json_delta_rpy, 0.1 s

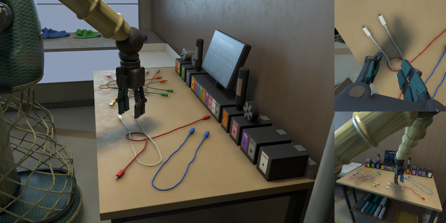R 578 -470 90, 0 -2 -100, 82 -58 1, 51. Base. Camera 564 -1401 523, 13 89 -43, 99 -13 2

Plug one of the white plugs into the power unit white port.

{"arm": {"position": {"x": 3.5, "y": 16.9, "z": 0.8}, "rotation": {"roll": 0.1, "pitch": 0.0, "yaw": 9.4}, "grip": 0.47}}
